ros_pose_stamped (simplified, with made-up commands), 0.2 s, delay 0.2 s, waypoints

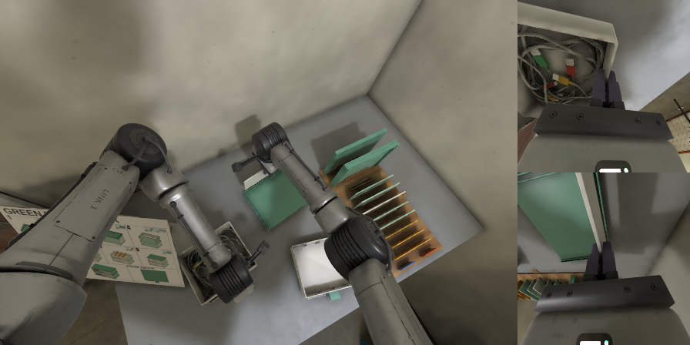R 543 90 112, 0 0 -100, 60 80 0, 3. L 201 73 98, 0 0 -100, -61 -79 0, 3. Base. Head 17 66. Camera 217 18 816, 39 12 -91, 30 -95 0
right_pose: {position: {x: 0.5427, y: 0.0897, z: 0.1116}, orientation: {x: 0.319, y: 0.948, z: 0.001, w: 0.001}}
right_gripper: {position: 0.0033}
left_pose: {position: {x: 0.2014, y: 0.0727, z: 0.0976}, orientation: {x: 0.946, y: -0.324, z: 0.002, w: 0.002}}
left_gripper: {position: 0.0026}
base: {forward: 0.0000, left: 0.0000, turn_left: 0.000}
head: {pan: 0.302, tilt: 1.149}

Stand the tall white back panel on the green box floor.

right_pose: {position: {x: 0.5427, y: 0.0897, z: 0.0936}, orientation: {x: 0.322, y: 0.947, z: 0.002, w: 0.001}}
right_gripper: {position: 0.0000}
left_pose: {position: {x: 0.2009, y: 0.0719, z: 0.0981}, orientation: {x: 0.944, y: -0.330, z: -0.001, w: 0.001}}
left_gripper: {position: 0.0004}
base: {forward: -0.0004, left: -0.0004, turn_left: 0.000}
